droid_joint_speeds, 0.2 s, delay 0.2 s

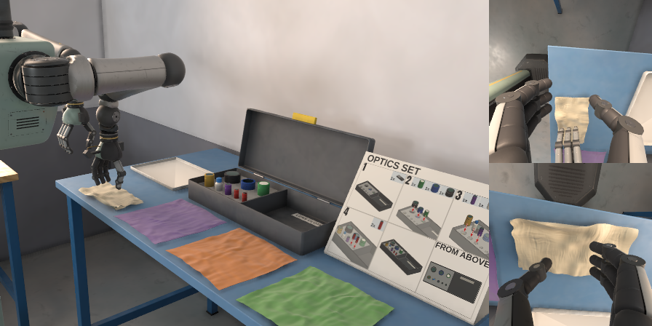R joints 92 4 -109 111 -70 -4 95, 367 41 58, -1 3 -100, -19 98 3, 59, tips 0 -39 145, 23 38 147, 0 38 147, -23 38 147. L joints 111 57 -117 139 -76 1 -14, 361 253 138, 0 0 -100, 100 -5 0, 58, tips 0 39 145, 23 -37 146, 0 -37 147, -23 -37 147. Torso joints 791. Base. Camera -426 -1441 647, 66 69 -30, 73 -69 2

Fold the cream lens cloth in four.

[-0.05, -0.04, 0.02, -0.07, -0.02, -0.02, 0.25, 0.53, 0.000, 0.000, 0.000, 0.000, 0.000, 0.000, 0.000, 0.000, 0.000, 0.000, 0.000, 0.000, 0.03, 0.08, 0.00, -0.01, -0.04, 0.02, -0.08, 0.53, 0.000, 0.000, 0.000, 0.000, 0.000, 0.000, 0.000, 0.000, 0.000, 0.000, 0.000, 0.000, 0.000, 0.000, 0.000, 0.00]
